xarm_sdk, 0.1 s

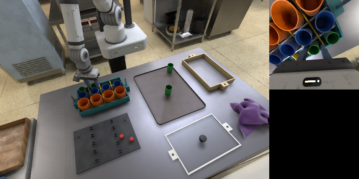R 381 -244 60, 0 0 -100, -50 -87 0, 47. Base. Camera 990 -162 649, -62 17 -76, 35 93 -7
arm.set_servo_cartesian([381.3, -243.9, 60.4, -179.9, -0.1, -29.7])
arm.set_gripper_position(359)
base.move(0.0, 0.0, 0.0)

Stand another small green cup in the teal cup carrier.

arm.set_servo_cartesian([381.2, -244.0, 60.5, -179.9, -0.2, -29.7])
arm.set_gripper_position(398)
base.move(0.1, 0.0, 0.0)
